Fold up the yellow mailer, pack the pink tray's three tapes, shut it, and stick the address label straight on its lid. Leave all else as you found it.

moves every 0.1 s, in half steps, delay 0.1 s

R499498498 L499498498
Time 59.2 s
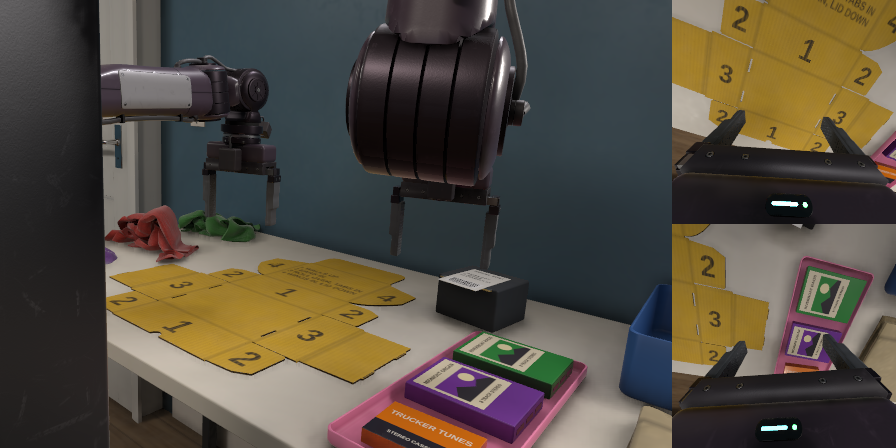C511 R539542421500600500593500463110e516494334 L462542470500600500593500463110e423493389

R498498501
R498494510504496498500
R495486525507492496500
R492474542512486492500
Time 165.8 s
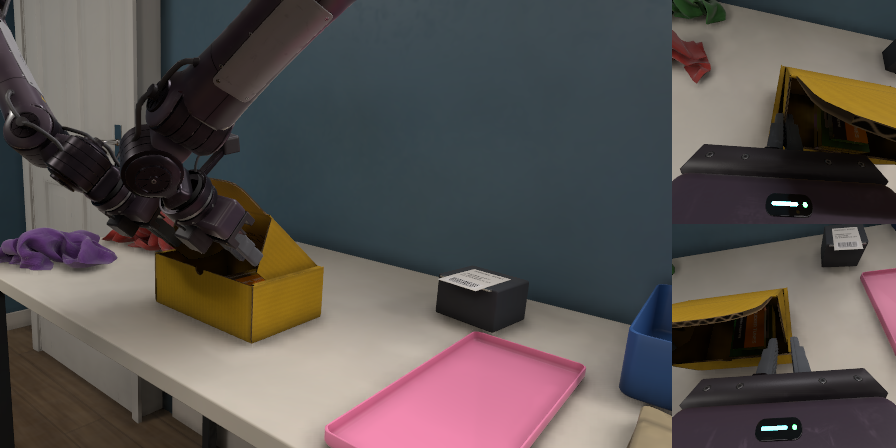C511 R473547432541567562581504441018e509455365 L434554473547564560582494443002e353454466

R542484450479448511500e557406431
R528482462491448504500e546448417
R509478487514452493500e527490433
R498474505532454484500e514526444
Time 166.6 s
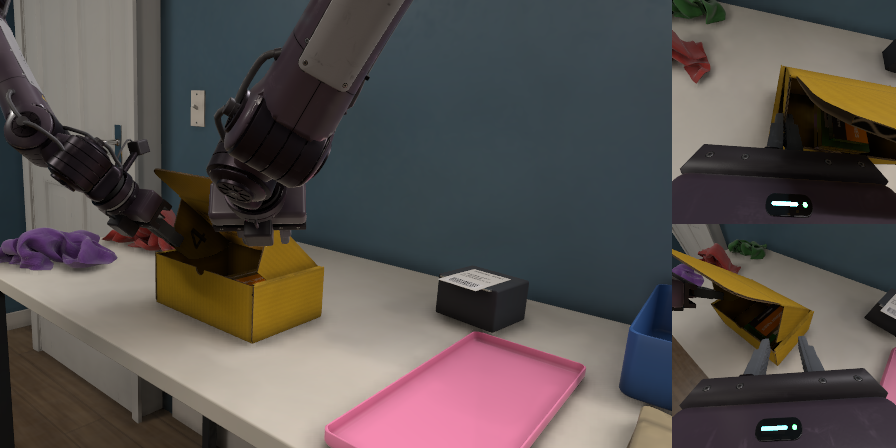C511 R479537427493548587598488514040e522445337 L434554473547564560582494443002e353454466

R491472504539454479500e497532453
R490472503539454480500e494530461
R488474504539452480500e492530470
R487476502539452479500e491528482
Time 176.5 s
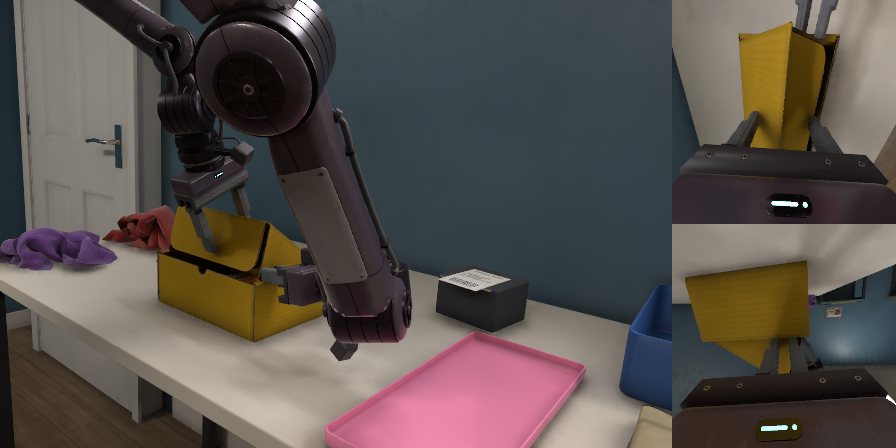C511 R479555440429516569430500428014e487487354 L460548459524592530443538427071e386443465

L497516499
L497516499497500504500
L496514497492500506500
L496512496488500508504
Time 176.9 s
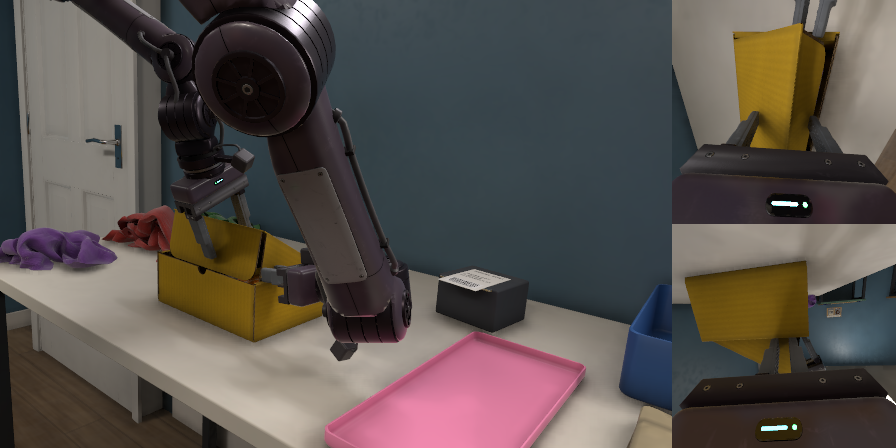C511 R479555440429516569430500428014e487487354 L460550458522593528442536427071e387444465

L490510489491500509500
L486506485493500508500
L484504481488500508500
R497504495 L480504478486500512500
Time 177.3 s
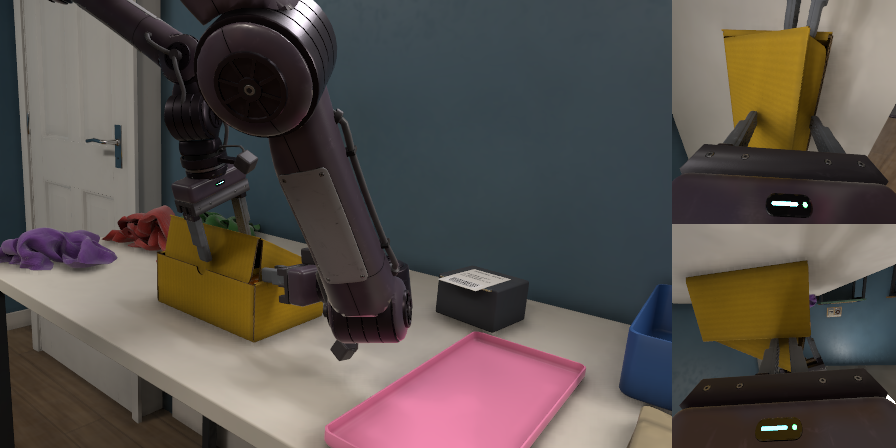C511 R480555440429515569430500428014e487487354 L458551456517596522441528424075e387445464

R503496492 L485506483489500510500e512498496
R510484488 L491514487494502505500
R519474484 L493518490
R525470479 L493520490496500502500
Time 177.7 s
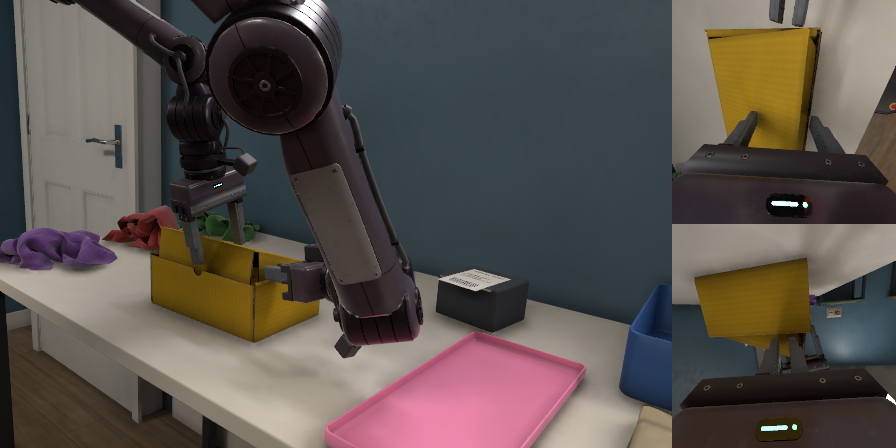C511 R482553438429517569430500428014e490486353 L457553455514597518440522423075e388445464

R524466477e533476495 L493520490
R521460479e540468500 L494520492496502504500
R517460480502498499500e547456504 L496518493496502504500
R517466480500500500500e565436497 L497514495496500504500
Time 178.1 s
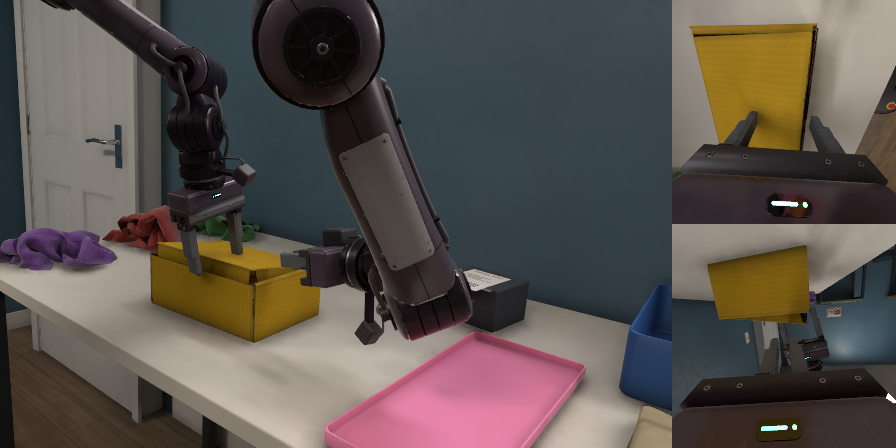C511 R487547435429517569430500428014e495482353 L456557454512598516440520423075e389447463

R510470484500500500500e560440490 L497512495
Re525472492 L496514497
L496512497
R492496497
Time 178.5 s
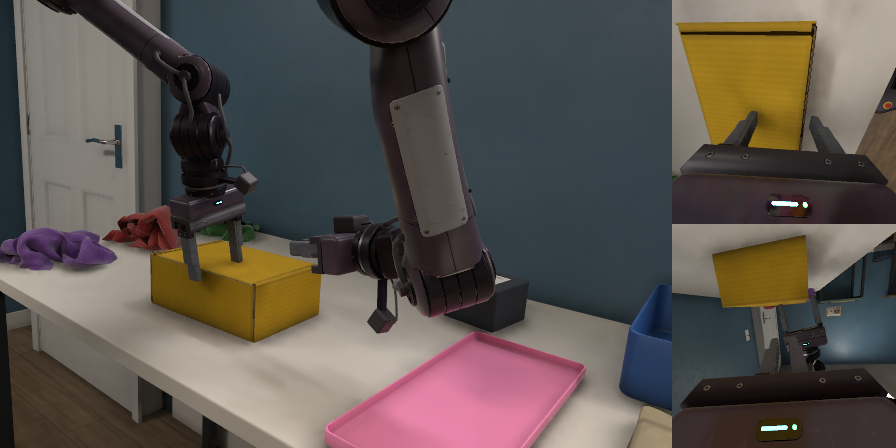C511 R490543432429517569430500428014e507470351 L456560453511598514440518422075e390449462

R493496499
hold
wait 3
R495496498
hold
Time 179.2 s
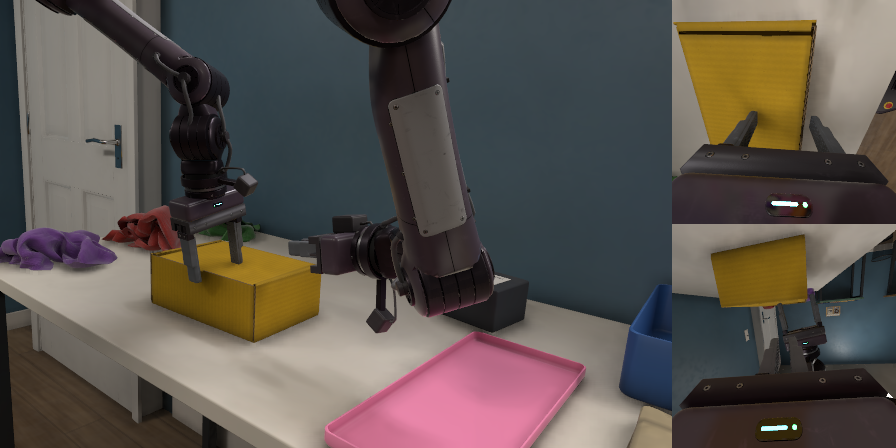C511 R490543432429517569430500428014e507470351 L456560453511598514440518422075e390449462

hold
R495498498
hold
R496492500 L496496497
R497466499 L496472497
R497438499 L498444501
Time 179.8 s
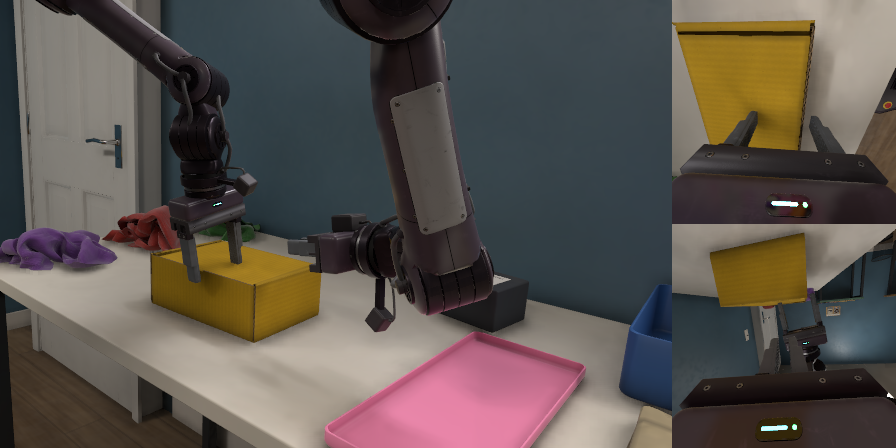C511 R489542433429517568430500428014e507470352 L456559453510598514439517422075e390449462

R496438497 L498428501
R494466496 L497420499
L497414499e488454512
L498412501e492450511
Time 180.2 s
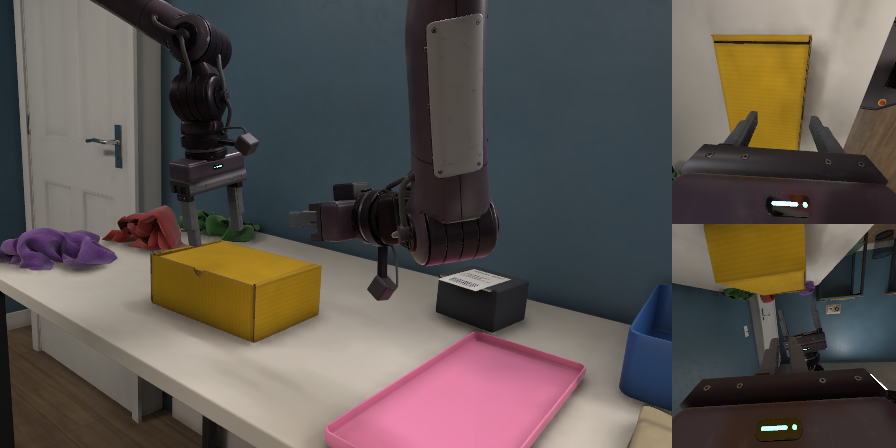C511 R489532432429517569430500428014e516456350 L456541453511598514439518422075e386439466

L497430499e495462507
L497466499e497482504
hold
hold
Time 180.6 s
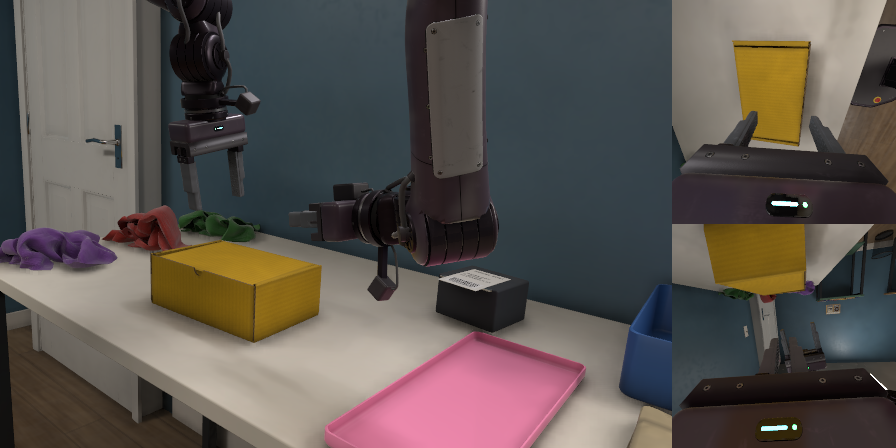C511 R489532432429517569430500428014e516456350 L456532453511598514439518422075e385433467

hold
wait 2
L496500497
hold
hold
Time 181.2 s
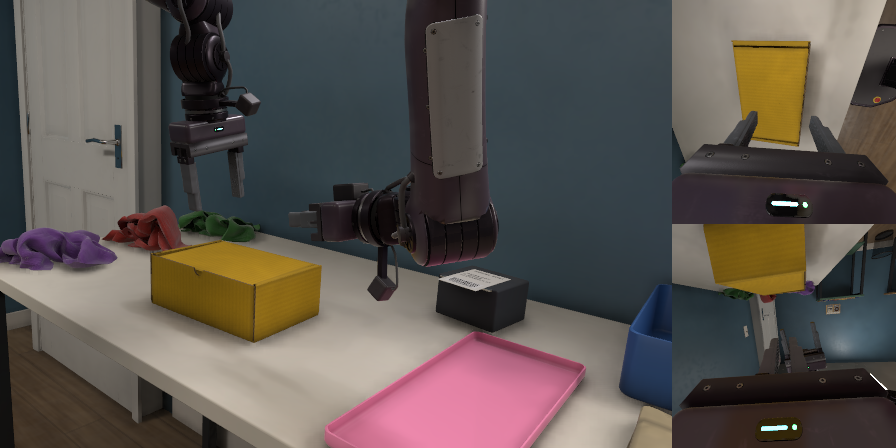C511 R489532432429517568430500428014e516456350 L456532453510598514439517422075e385433467

hold
R497500499 L497502499
R497512499e498520496 L497514499e500518500
R496530497e498538496 L497532499e500534500
R496544497e495552498 L498544501e502544499
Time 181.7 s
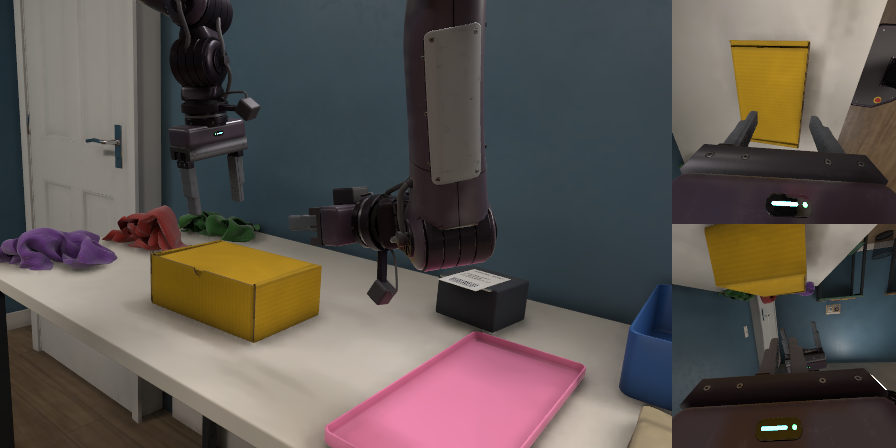C511 R489536432429517569430500428014e516460349 L456536453510598514439517422075e385437467

R498544501e494554501 L498544501e504544498
R498542501e496550502 L497542499e502542499
R495542498e496550502 L497542499e502544499
R495536498e498544501 L497538499e502542499
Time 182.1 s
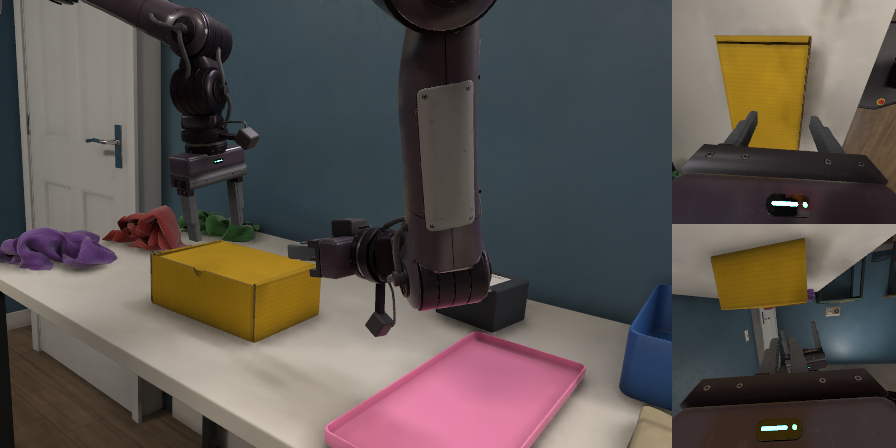C511 R489545433429517568431500428014e515468349 L456545453510598514439517422075e386444467

R496524497e503530501 L497526499e500534500
Re504514500
hold
hold
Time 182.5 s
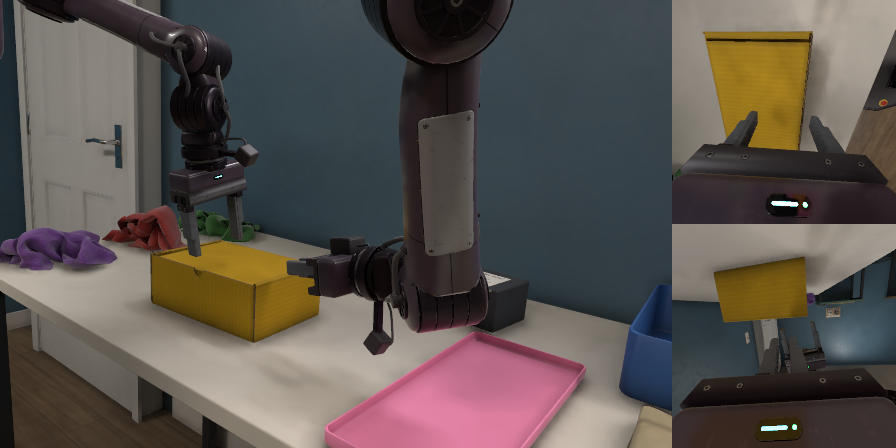C511 R489549432429517569430500428014e516473349 L456549453510598514439518422075e385451467

hold
hold
R529492513496508482521 L494466510
R559484524491518464500 L489436523500500500460
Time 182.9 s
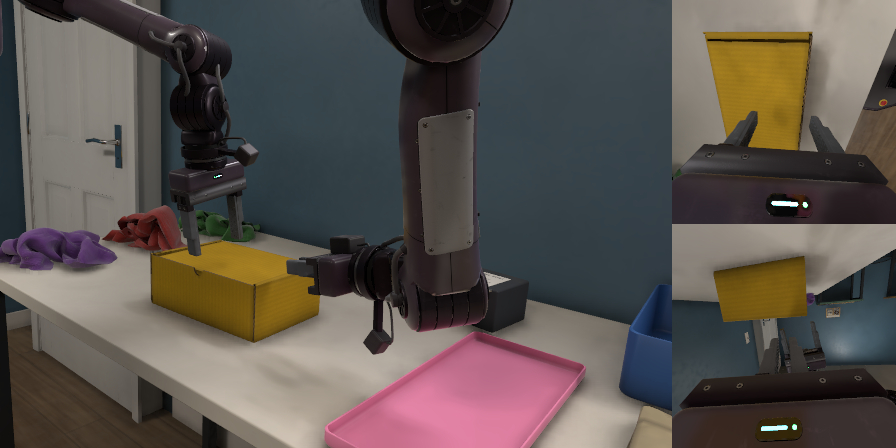C511 R492549433432522570429502430014e518469348 L456547454510598514439517422075e384450467

R571482525488524453500 L478448545496500502460
R566490521485526447500 L467478563491500504460
R566498521486526445500e514436471 L465496578490500507460e470488508
R569506522485526443500e507460479 L465502582490500507500
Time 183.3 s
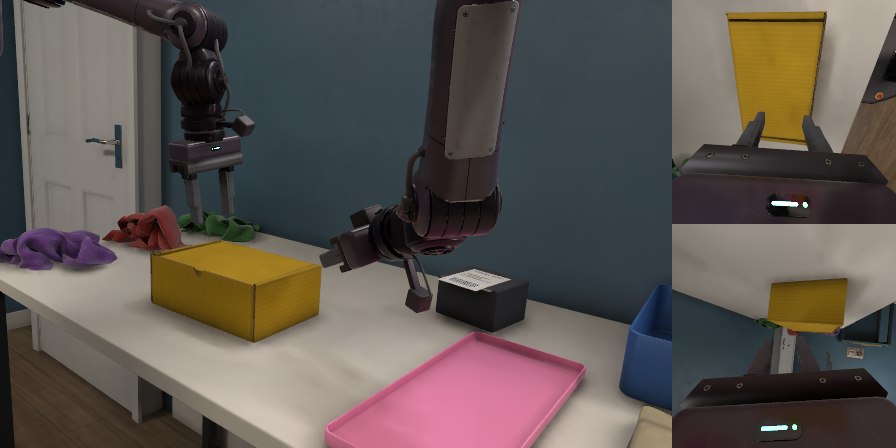C511 R507547439460549577422526443035e524451340 L450540467507599509439512422039e377445469

R572514520483528444500e504482485 L466502580492500506500
R572518520485528443500e500504500 L464502576492500506500
R570522519485528443500e497520508 L464502576490500507500
R569524517486528445500e494534523 L467502572492500506500
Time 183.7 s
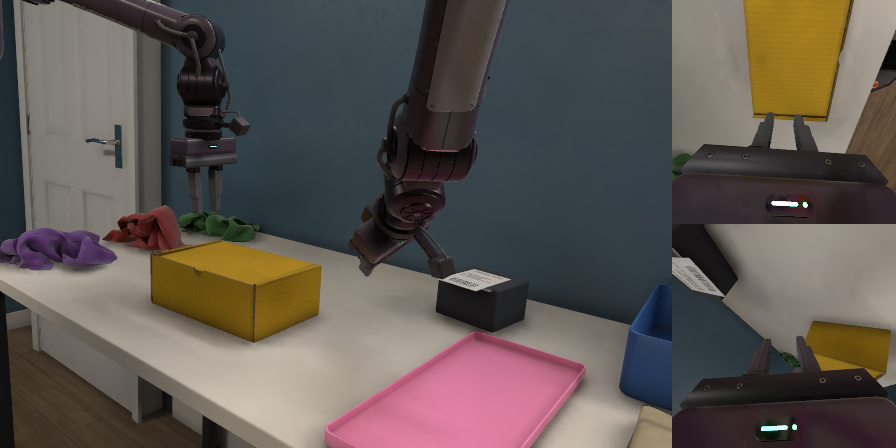C511 R522550443496565576427550453035e524449338 L444541482503600503438504421028e374445470

R569526517486528445500e489544532 L479500544
R569524517486528445500e483550551 L493500513
R566522516486528445500e475544571 L497498499500500500500
R566520521487528446500e465544582 L498498496
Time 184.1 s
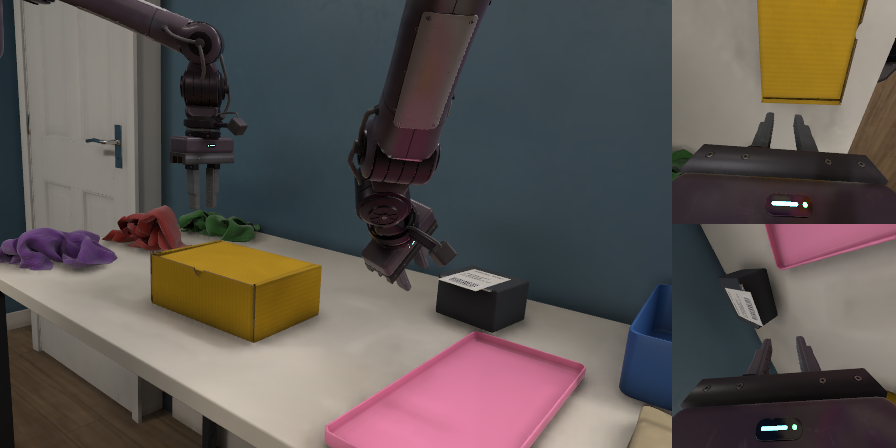C511 R537556447539566565444572460035e522456343 L441541491501600500438500421028e374444470

R566522534490520462500
R563524542496510482500
R540514527
R513504507502502499500
